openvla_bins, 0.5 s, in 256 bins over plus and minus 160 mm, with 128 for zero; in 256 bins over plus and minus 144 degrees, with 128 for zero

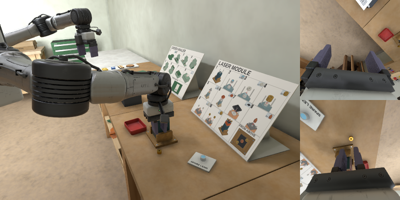R 34 102 704, 6 91 41, -94 19 -28, 22. L -314 -236 987, 6 91 40, 77 21 -60, 94. Base. Camera 495, -6 -91 -40

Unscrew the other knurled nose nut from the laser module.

114 42 165 129 136 131 59 128 128 128 128 128 128 255 128 128 128
